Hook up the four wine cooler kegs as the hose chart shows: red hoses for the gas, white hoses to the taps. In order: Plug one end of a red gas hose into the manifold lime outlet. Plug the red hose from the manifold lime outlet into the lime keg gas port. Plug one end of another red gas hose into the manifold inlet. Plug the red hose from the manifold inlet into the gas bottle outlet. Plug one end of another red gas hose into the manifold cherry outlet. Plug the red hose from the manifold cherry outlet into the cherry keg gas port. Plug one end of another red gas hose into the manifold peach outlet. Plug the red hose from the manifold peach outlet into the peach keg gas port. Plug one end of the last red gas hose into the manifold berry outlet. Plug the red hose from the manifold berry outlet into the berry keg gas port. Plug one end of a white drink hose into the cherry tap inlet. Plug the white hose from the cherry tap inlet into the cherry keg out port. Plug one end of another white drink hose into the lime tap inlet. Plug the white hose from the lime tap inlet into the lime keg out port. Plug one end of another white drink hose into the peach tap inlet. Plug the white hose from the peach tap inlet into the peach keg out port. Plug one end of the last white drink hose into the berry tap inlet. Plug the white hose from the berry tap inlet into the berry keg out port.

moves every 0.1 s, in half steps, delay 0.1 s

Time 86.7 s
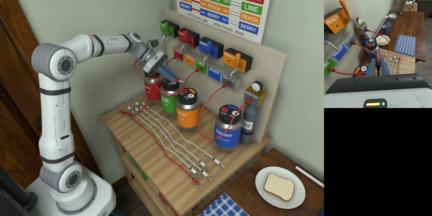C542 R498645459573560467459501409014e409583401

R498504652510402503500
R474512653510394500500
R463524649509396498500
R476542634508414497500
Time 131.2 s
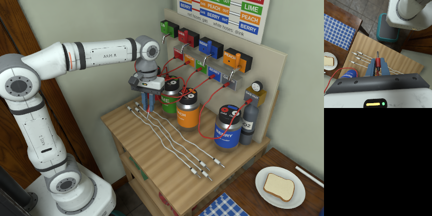C542 R477645409494598483403498523014e402576375

R645484465489418496500
R648488490491422494500
R643492526518466491500
R635496558550514490500
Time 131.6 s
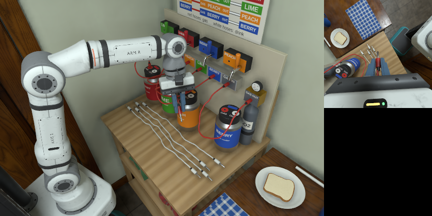C542 R502642404506597478403500474014e414579379

R626498585568538491500
R614498604571540494500
R606500616570538499500
R602504614568536503500
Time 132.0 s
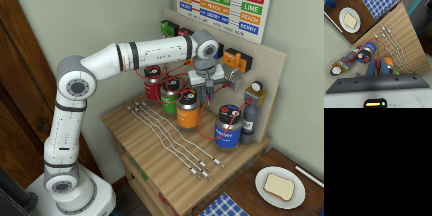C542 R528641420511598516401512494014e433586382

R590520598560534509500
R572538578551528514500
R546562550531518511500
R525580526514508505500
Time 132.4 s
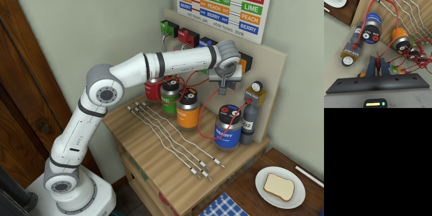C542 R547647442513583554402501522014e451598385

R508588511
R502584503
R502576499
R499560498
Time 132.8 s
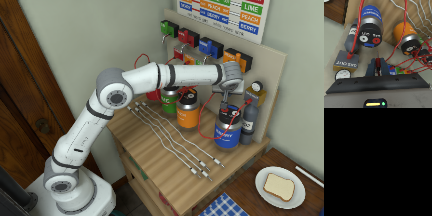C542 R549662444513582556403500524014e453600386

R499534498
hold
R500500500
hold
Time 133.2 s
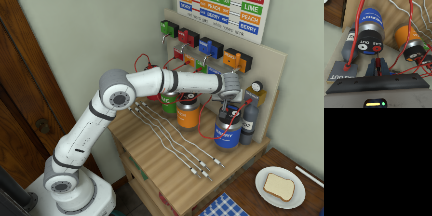C542 R549670444513582556403500524014e454601386

hold
R501508502499500498500
R504514505498500497500
R502516506
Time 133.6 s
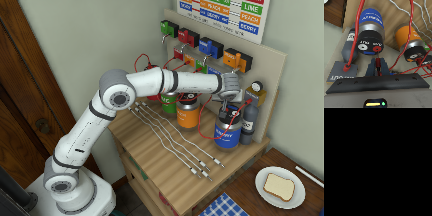C542 R549671444514582555403500524014e454601386

R501514502
R499516498
R499516498
hold
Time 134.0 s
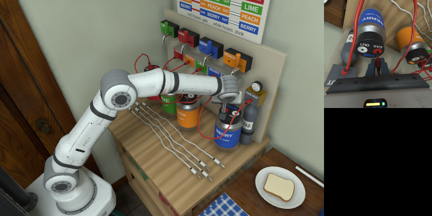C542 R549674444515582555403501524014e455602387

hold
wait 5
R500498503
hold
hold
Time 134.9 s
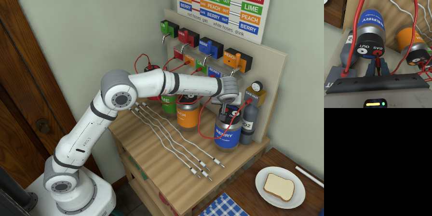C542 R549675444515582555403501524014e455602387

hold
R500510500
R500520500
R500528500
R500536500
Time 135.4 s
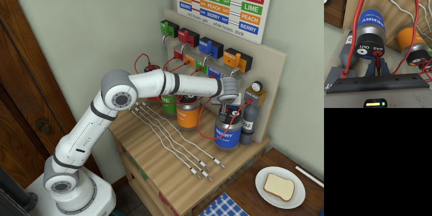C542 R549676444515582555403502524014e455602387

R500540503
R498540501497500502500
R500538503
hold
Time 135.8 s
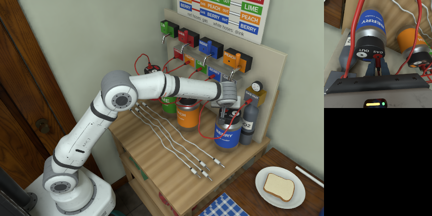C542 R549680444516581556403502524014e456603387

R500508503
R500500503
R500498503
hold
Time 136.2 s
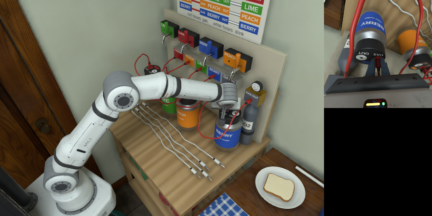C542 R549681444515582555403501524014e457603387

hold
R500500500
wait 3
R500500500500500500516
hold
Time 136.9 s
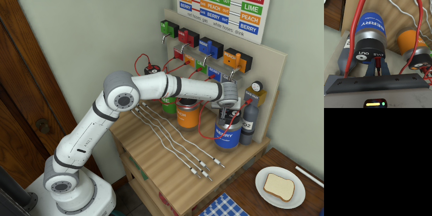C542 R549681444514582555403501524015e457603387

hold
hold
R500486500
R498454501
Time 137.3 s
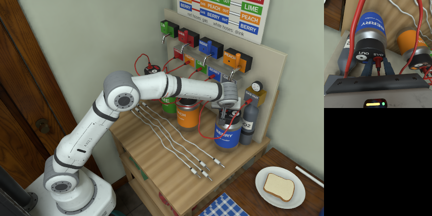C542 R549681444514582555403501524030e457603387

R497420500
R494394492
R489384476496500498500
R478386449483504491500
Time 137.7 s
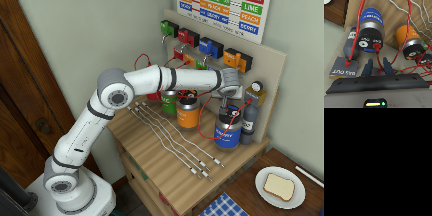C542 R548661442515583554403502524030e451598385

R460398425471508485495
R435416411462510484500
R414444404456510488500
R395474409451506492500
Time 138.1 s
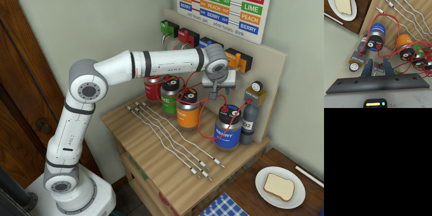C542 R536644425527591531406518528030e432585380

R383500413448504494500
R377518418449502496500
R382538424448498497500
R391566433446492501500
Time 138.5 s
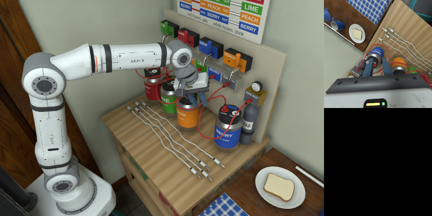C542 R515645410531595501407530522025e414578377

R406592443442486506500
R427614457440480508500
R447628470440474511500
R464636479438470512500
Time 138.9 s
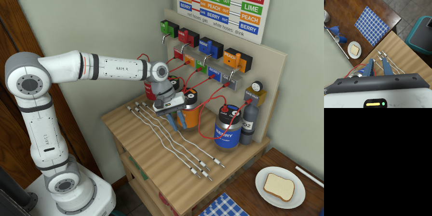C542 R497665399531589467405532498025e404576376

R477638487440466511500
R485636494444460510500
R488634497448456512500
R493630500454456512500
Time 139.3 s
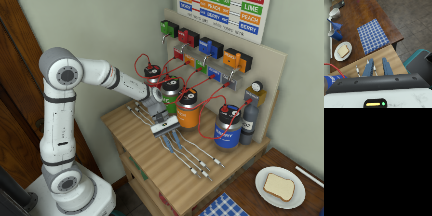C542 R493693396537571441409517463025e419582390

R504622509464460509500
R522602519476472505500
R537582529488484501500
R550568540496492501500
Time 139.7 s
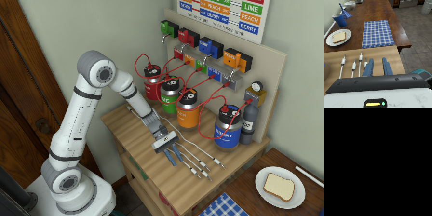C542 R496716399549559436420500440025e436596409

R553558540
R548546534
R537532525
R518516514
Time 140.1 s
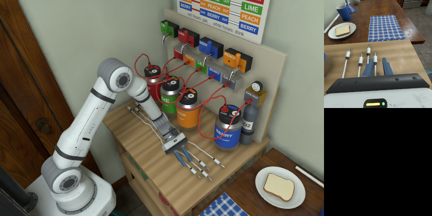C542 R506728406550558436421499438025e446609417

hold
hold
hold
hold
R507508487500502500500
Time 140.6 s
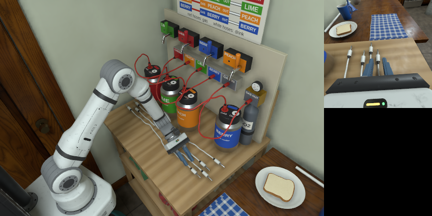C542 R507729408550559436421500438025e448611419

R518518474499504498500
R523524470
R519526475499502498500
R509528486
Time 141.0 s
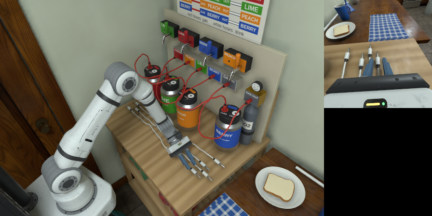C542 R510732403549558435420500440025e451614418

R504528492
R502518499
hold
hold
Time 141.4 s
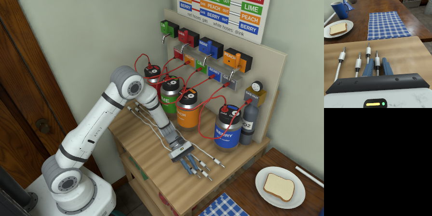C542 R512737401549557434420500440025e455618418

R497498500500500500475
hold
R500500500
hold
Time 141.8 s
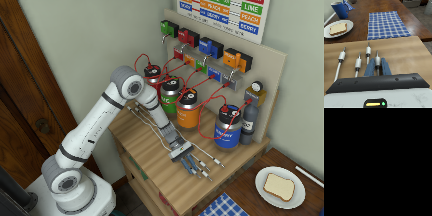C542 R511737401549557434420500440016e455618418

hold
hold
R500468497
R499432488500502500500
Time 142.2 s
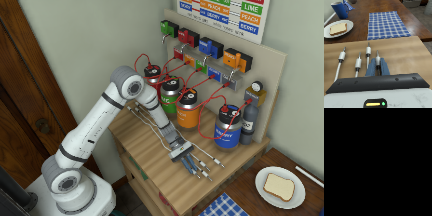C542 R512735401549557434420500440014e454616417

R490410454497506502500
R482406423489512506500
R476400410488516507500
R473390415488518507500
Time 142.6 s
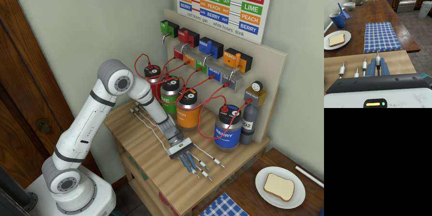C542 R509719391544556430417495444014e449606409

R469378430491516504500
R470370447494514502500
R472364463499512498500
R472362473502510496500
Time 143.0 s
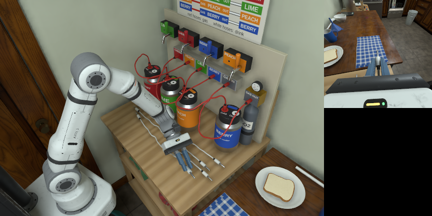C542 R503693377535554423412491454014e436591395

R479360486504508495500
R487360500507504492500
R506366521511498492500
R526372541514488492500
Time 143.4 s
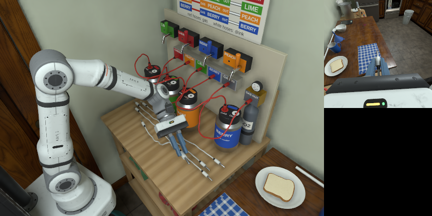C542 R499664376534556424410497457014e415580383

R548388566512474493500
R564404584511460494500
R578422599505452496500
R583434608500448497500
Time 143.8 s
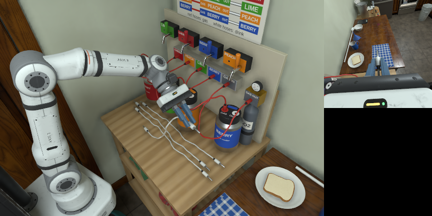C542 R509642390551561439421505439014e406577378

R577446620496448498500
R563452628494446499500
R543458638494444499500
R522466644494444499500
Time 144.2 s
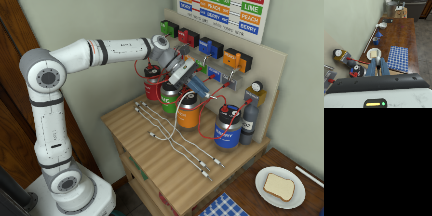C542 R524630415570559459448502414014e410578383

R496478649498446501500
R473488649501448502500
R451496643502448503500
R437504639502448503500
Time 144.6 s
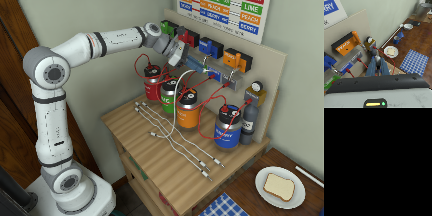C542 R520626449580559490488501401014e409579388

R430508636500448503500
R428508636500450503500
R426508637501450502500
R426508634502450499500
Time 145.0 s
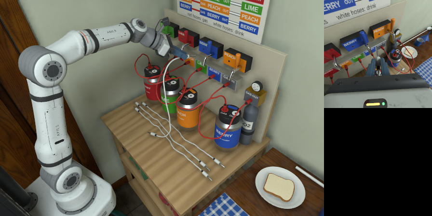C542 R507626473578560515519500402014e407579390

R425510633502452499500
R426512634502454499500
R434516638502460496500
R451522633502468496500
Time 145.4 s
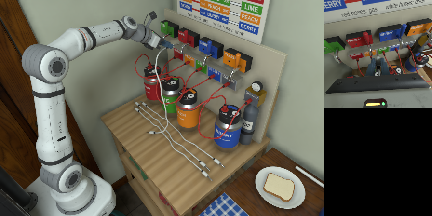C542 R493628501570559540550500413014e406581396

R496540616502482499500
R539554594
R560550565
R553534543
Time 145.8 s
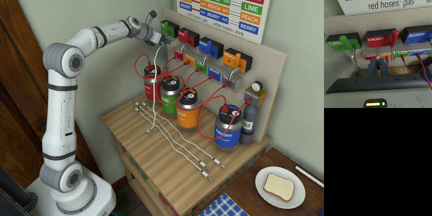C542 R494636523566558548559500419014e412588411

R530516520
hold
hold
hold
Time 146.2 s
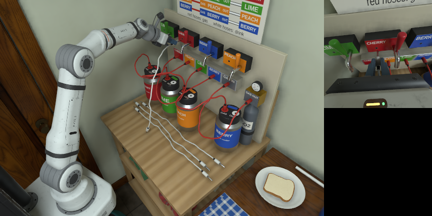C542 R499639527566558548559500419014e417593418

R500500500
hold
hold
hold
hold
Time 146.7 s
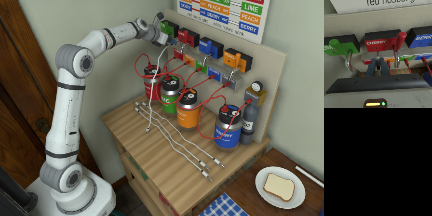C542 R499639527566558548559500419014e417593418

hold
R500500500
hold
hold
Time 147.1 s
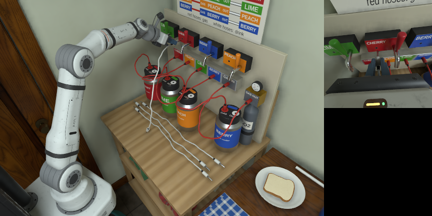C542 R499639527566558548559500419014e417593418

hold
hold
hold
hold
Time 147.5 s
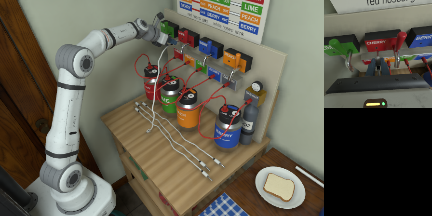C542 R499639527566558548559500419014e417593418

hold
R502500503502498499500
R504500509
R508500511502498499500
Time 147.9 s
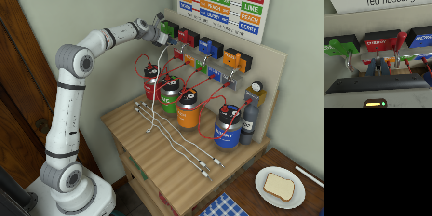C542 R499639527566557549559500419014e417593418

R510500510
R513500507
R513498507
hold
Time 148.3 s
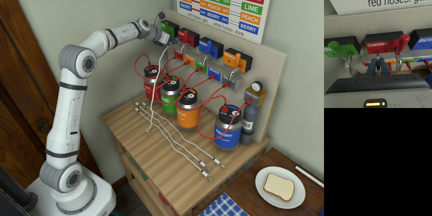C542 R501639529566557550560500420014e418595420

hold
hold
hold
R508500507
